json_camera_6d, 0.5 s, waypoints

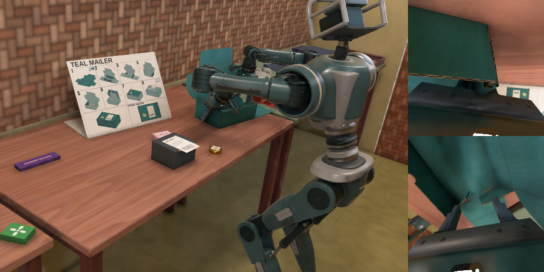R 186 -188 2011, -14 90 41, -48 -42 77, 72. L 10 -82 1886, -50 63 60, -69 13 -71, 24. Base. Camera 723, 10 -91 -41
{"right": {"position": [0.186, -0.188, 2.011], "rotation": [-0.867, 0.090, -0.489, -0.479, -0.420, 0.771], "gripper": 0.072}, "left": {"position": [0.010, -0.082, 1.886], "rotation": [0.519, 0.770, -0.370, -0.693, 0.126, -0.710], "gripper": 0.024}, "base": [0.000, 0.000, 0.000]}

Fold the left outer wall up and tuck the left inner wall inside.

{"right": {"position": [0.223, -0.214, 2.026], "rotation": [-0.614, 0.241, -0.752, -0.778, -0.348, 0.524], "gripper": 0.022}, "left": {"position": [0.000, -0.063, 1.895], "rotation": [0.514, 0.776, -0.365, -0.681, 0.111, -0.724], "gripper": 0.024}, "base": [0.000, 0.000, -0.001]}
